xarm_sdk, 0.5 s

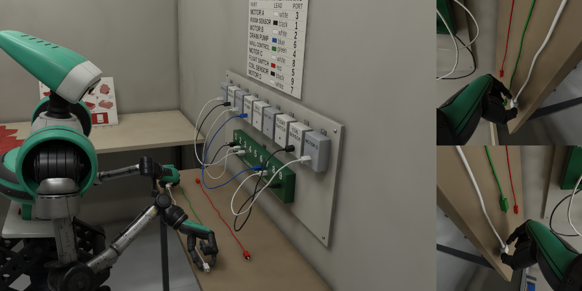R 434 -261 778, -1 -70 -71, 100 -1 0, 11, tips 15 28 124, 16 65 126, 6 44 74, -10 40 66, -21 39 60. L 437 299 779, 0 70 -71, -100 0 0, 11, tips 15 -28 124, 15 -66 126, 6 -43 74, -10 -40 66, -21 -39 60. Base. Camera 143 -1232 1522, 30 89 -34, 95 -32 1
right.set_servo_cartesian([433.8, -260.8, 778.3, -179.9, 44.7, 89.3])
right.set_gripper_position(98)
right.move_thumb(15.4, 28.5, 124.0)
right.move_index(15.6, 65.3, 125.6)
right.move_middle(6.4, 43.8, 74.5)
right.move_ring(-9.7, 40.2, 65.6)
right.move_little(-21.5, 38.8, 59.6)
left.set_servo_cartesian([436.9, 299.3, 779.1, -179.7, 44.7, -89.6])
left.set_gripper_position(100)
left.move_thumb(14.9, -28.2, 124.1)
left.move_index(15.1, -66.0, 125.8)
left.move_middle(6.3, -43.1, 73.9)
left.move_ring(-9.8, -40.4, 66.0)
left.move_little(-21.4, -38.8, 59.8)
base.move(0.0, 0.0, 0.0)

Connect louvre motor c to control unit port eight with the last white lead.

right.set_servo_cartesian([433.0, -260.4, 772.0, -180.0, 44.6, 89.3])
right.set_gripper_position(67)
right.move_thumb(14.9, 31.1, 124.9)
right.move_index(15.2, 60.7, 125.6)
right.move_middle(6.4, 43.9, 74.6)
right.move_ring(-9.8, 40.2, 65.3)
right.move_little(-21.3, 38.8, 59.5)
left.set_servo_cartesian([437.1, 299.3, 772.8, -179.7, 44.7, -89.6])
left.set_gripper_position(62)
left.move_thumb(14.8, -31.2, 124.2)
left.move_index(15.0, -60.4, 124.8)
left.move_middle(6.2, -43.2, 74.2)
left.move_ring(-9.8, -40.7, 65.4)
left.move_little(-21.2, -38.8, 59.8)
base.move(-0.1, 0.0, 0.0)
